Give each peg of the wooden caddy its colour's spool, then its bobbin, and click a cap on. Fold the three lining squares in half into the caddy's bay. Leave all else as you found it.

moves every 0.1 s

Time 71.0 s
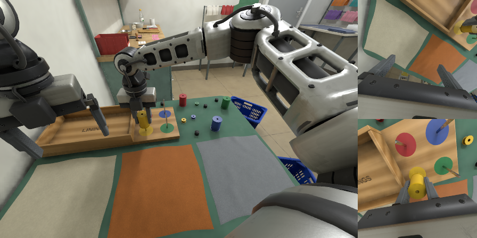C542 R467585342500600500600500506035e536513330 L446555294500600500588500547110e419469235 E472542

R500505500
R500505500
R500506500
R500506500
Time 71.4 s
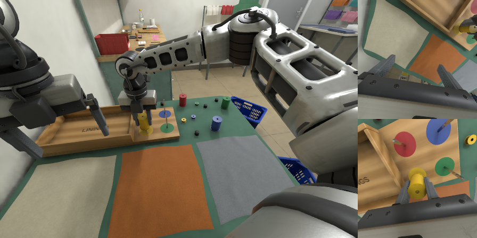C542 R467587342500600500600500506035e536514330 L446555294500600500588500547110e419469235 E472542

R500506500
R500506500
R500506500
R500505500
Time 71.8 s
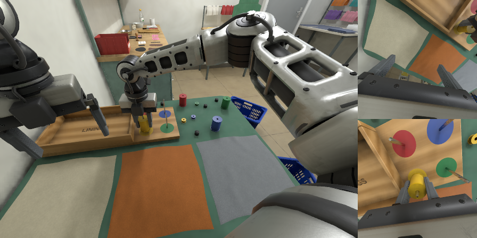C542 R467590342500600500600500506035e536516331 L446555294500600500588500547110e419469235 E472542

R500505500
R500505500
R500505500
R500503500
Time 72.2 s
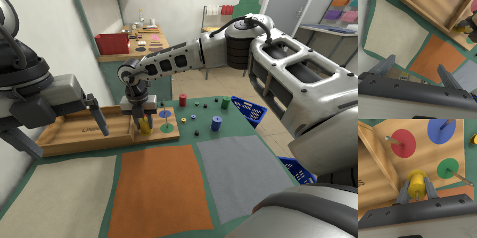C542 R467592342500600500600500506035e536517331 L446555294500600500588500547110e419469235 E472542

hold
R500500500
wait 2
R500500500500500500514
R500500500500500500513
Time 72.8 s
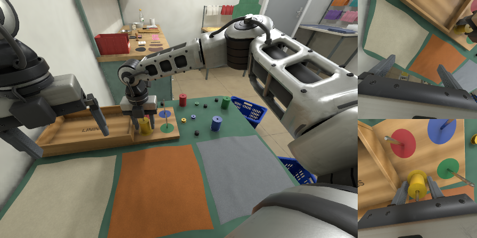C542 R467593342500600500600500506049e536517331 L446555294500600500588500547110e419469235 E472542

hold
hold
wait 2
R500494500
R500486500
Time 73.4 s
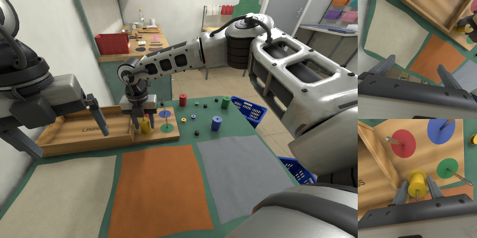C542 R467591342500600500600500506048e536516331 L446555294500600500588500547110e419469235 E472542

R500476500
R500467500
R501461500
R504460500
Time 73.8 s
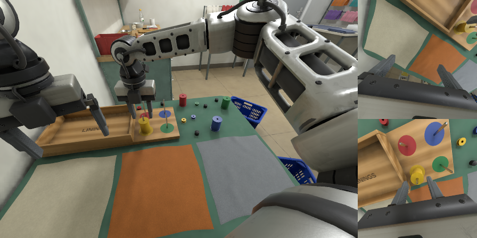C542 R467578342500600501600500506048e537510330 L446555294500600500588500547110e419469235 E472542

R515470501
R527482503e527488498
R537492504e536493499
R542498505499500500503e540498499
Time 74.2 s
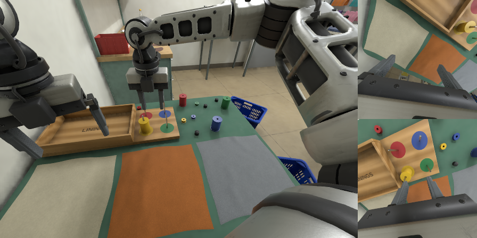C542 R480569343500600500600500506050e548506329 L446555294500600500588500547110e419469235 E472542

R544502505
R545505504
R544505504
R544505504500500499505
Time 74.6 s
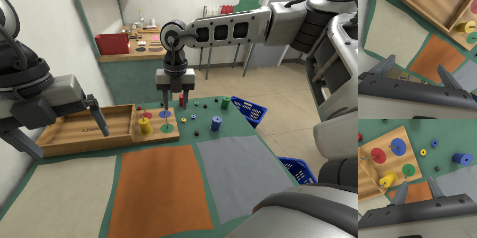C542 R499571345499600500600501506056e567508327 L446555294500600500588500547110e419469235 E472542

R544505505
R544505505500500500503
R544505505
R544506504
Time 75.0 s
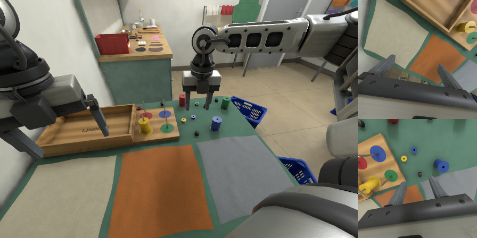C542 R518573347499600500600501506059e584513321 L446555294500600500588500547110e419469235 E472542

R543509504
R540512504
R532515504
R523518502500500499505
